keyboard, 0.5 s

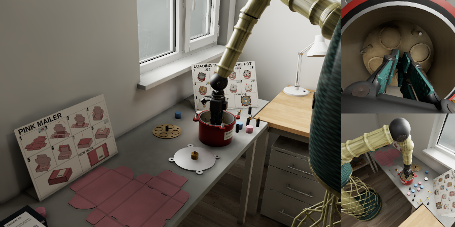R 234 723 1364, 1 100 0, 47 0 88, 11. Base. Camera 810, 0 44 90, 100 0 0

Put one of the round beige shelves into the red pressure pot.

> f38 x4
